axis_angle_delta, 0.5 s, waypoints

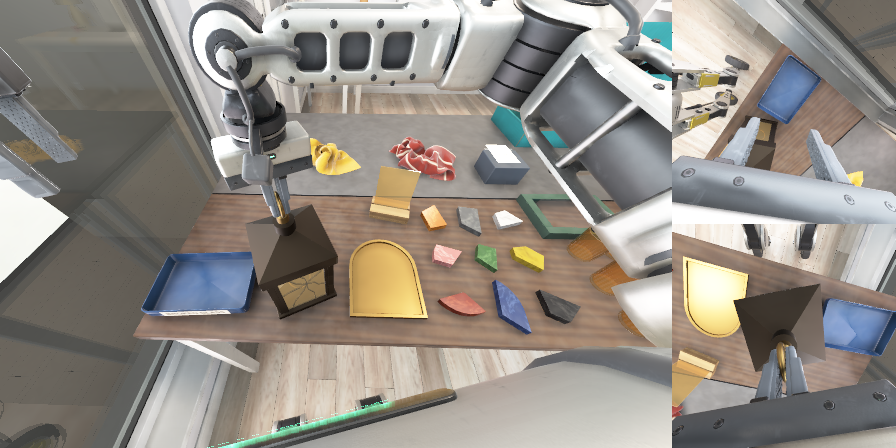R 381 24 1078, 0 0 -100, -25 97 0, 7. L 393 267 1182, 0 0 -100, 98 20 0, 60. Base. Head -11 50. Camera 115 -15 1340, 62 -13 -77, -20 -98 0

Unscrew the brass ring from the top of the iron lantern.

right position: 0.0 -0.1 -0.2; rotation: 0.00 0.00 -1.00 66.8; gripper: 5.8
left position: 0.0 0.0 0.0
